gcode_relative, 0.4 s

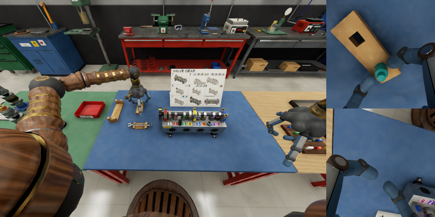R 457 -498 198, 0 0 -100, 34 94 0, 20, tips 0 -20 163, 146 0 157, 0 20 163, -146 0 157. L 717 316 25, 0 0 -100, -34 94 0, 38, tips 0 29 163, 146 0 158, 0 -29 163, -146 0 157. Base. Head 10 48. Camera 113 13 683, 65 12 -75, 18 -98 0

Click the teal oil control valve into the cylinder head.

T1 G91 G1 X0.0 Y0.0 Z0.0 A0.0 B0.0 C0.0 S20.9
T2 G91 G1 X0.6 Y0.1 Z-1.2 A-0.3 B0.0 C6.2 S27.0
T2 M100 (thumb) 0.0 -4.6 -0.5
T2 M100 (middle) 0.0 5.2 -0.1
